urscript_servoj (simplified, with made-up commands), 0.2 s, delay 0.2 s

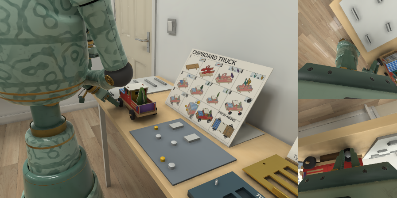R joints 23 6 -89 85 19 -117 150, 315 -24 27, 64 -28 -72, 40 92 0, 19. L joints 46 46 -74 118 88 -109 -57, 333 192 145, 0 2 -100, 34 -94 -2, 0. Torso joints 465. Base. Camera -312 -755 450, 71 59 -39, 64 -77 0
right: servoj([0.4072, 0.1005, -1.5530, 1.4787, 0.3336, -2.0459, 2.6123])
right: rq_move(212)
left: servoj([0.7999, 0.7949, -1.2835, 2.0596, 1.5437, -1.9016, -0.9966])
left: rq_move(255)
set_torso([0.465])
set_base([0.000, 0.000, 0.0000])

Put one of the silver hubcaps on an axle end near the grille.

right: servoj([0.4062, 0.1014, -1.5534, 1.4792, 0.3330, -2.0460, 2.6128])
right: rq_move(188)
left: rq_move(254)
